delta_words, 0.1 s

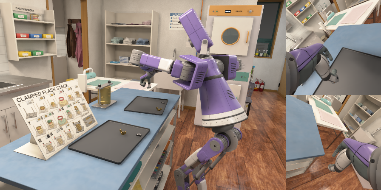R 442 431 1854, 0 100 0, -48 0 88, 18, tips 14 23 124, 15 70 125, 7 43 74, -10 40 66. L 38 405 1607, 0 100 0, 70 0 -71, 21, tips 15 -20 108, 17 -68 107, 6 -43 74, -10 -40 65. Base. Camera 536, 1 28 96, 100 -4 0

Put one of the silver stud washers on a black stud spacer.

R right 0 close 1t500501500i500500500m500500500r500500500 L right 48 down 22 away 2 cw 4 close 2t501497498i500498501m500499500r500499500
